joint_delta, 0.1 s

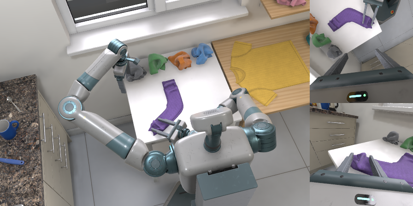R joints 56 12 -112 126 155 75 85, 440 177 798, 66 68 -30, 72 -69 3, 63. L joints 115 48 -93 102 110 -101 122, 567 286 1099, 0 0 -100, -92 39 0, 110. Torso joints 636. Base. Camera -485 254 2536, 52 -5 -85, -22 -97 -8

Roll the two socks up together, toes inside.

R500505500498500494503497 L500500500499500500500500 B500500500
